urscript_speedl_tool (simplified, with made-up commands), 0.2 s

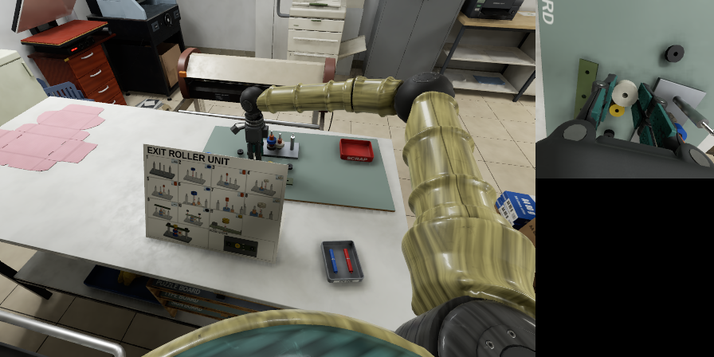R -47 654 765, 0 100 -1, 14 1 99, 36. Base. Head -24 46. Camera 720, 0 72 70, 100 0 0

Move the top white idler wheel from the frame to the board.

speedl(in_tool([-0.002, 0.000, 0.107, 0.00, 0.00, 0.00]), a=5)
rq_move(254)
set_base([0.000, 0.000, 0.00])
set_head([0.00, 0.00])
